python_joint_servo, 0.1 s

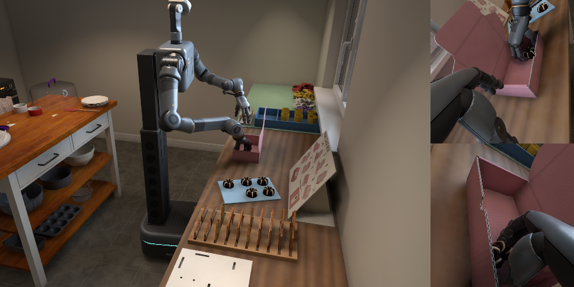R joints 0 42 -36 109 37 -49 -9, 454 -175 21, -3 -5 -100, 69 72 -6, 44, tips 17 15 124, 26 75 124, 6 77 125, -13 41 60. L joints 10 50 -43 128 41 -58 3, 437 89 143, -1 0 -100, -58 82 0, 96, tips 16 13 122, 29 -105 124, 6 -107 125, -13 -40 67. Torso joints 841. Base. Camera 449 -1839 891, -8 90 -44, 99 10 2
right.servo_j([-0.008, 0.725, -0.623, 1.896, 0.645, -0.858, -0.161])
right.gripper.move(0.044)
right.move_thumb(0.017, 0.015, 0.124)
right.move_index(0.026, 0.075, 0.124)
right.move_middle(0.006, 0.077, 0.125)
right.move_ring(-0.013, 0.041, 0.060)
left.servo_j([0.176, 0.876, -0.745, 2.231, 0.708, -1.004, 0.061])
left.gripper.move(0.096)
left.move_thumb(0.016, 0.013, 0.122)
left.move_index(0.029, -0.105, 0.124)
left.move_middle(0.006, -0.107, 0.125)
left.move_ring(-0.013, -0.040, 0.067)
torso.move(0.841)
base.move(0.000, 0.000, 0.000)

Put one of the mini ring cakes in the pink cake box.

right.servo_j([-0.007, 0.724, -0.623, 1.896, 0.644, -0.859, -0.161])
right.gripper.move(0.029)
right.move_thumb(0.017, 0.021, 0.123)
right.move_index(0.026, 0.074, 0.124)
right.move_middle(0.006, 0.075, 0.124)
left.move_thumb(0.017, 0.013, 0.122)
left.move_index(0.029, -0.106, 0.124)
left.move_middle(0.006, -0.108, 0.125)
